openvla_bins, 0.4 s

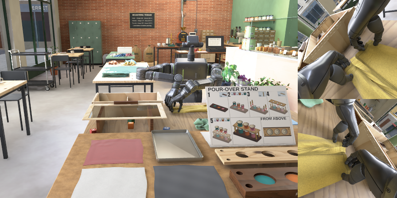R 186 55 2013, -2 97 23, -56 18 -81, 30, tips 15 24 124, 21 69 125, 4 69 125, -13 70 122, -28 72 109. L 197 84 1903, -2 96 27, 97 9 -22, 29, tips 15 -25 124, 21 -69 126, 4 -69 125, -13 -70 121, -28 -72 109. Base. Camera 1391, 0 -97 -26

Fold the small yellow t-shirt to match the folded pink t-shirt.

128 130 128 128 128 128 80 128 128 128 128 128 128 128 128 128 128 128 128 128 128 128 128 130 129 128 128 128 80 128 128 128 128 128 127 128 128 128 128 128 128 128 128 128 128 128 128
